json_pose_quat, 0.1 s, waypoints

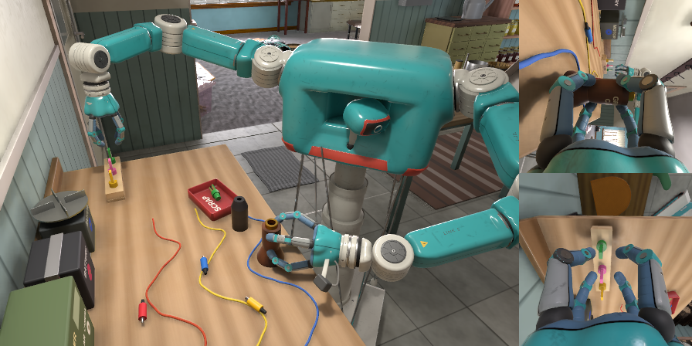R 395 -597 101, 2 1 -100, -3 100 0, 42, tips 0 -28 123, 28 0 123, 0 28 123, -28 0 123. L 521 -55 54, 11 -99 -7, 72 3 70, 44, tips 0 29 122, 28 0 123, 0 -28 123, -32 0 122. Base. Camera 991 122 521, -77 -35 -53, -42 91 1
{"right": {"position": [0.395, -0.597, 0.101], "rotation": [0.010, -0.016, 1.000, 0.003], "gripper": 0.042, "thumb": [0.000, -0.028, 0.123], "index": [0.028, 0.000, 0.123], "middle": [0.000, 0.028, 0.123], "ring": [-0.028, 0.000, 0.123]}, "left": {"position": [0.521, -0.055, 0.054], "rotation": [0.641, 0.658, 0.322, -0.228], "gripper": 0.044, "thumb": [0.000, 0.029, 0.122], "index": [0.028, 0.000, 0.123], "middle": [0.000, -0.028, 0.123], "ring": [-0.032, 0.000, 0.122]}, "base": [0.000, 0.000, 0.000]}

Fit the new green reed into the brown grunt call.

{"right": {"position": [0.396, -0.600, 0.096], "rotation": [0.008, -0.009, 1.000, 0.000], "gripper": 0.043, "thumb": [0.000, -0.027, 0.123], "index": [0.027, 0.000, 0.123]}, "left": {"rotation": [0.640, 0.660, 0.321, -0.229], "gripper": 0.029, "thumb": [0.001, -0.001, 0.105], "index": [-0.016, -0.008, 0.091], "middle": [0.008, 0.018, 0.085], "ring": [0.009, -0.010, 0.097]}}
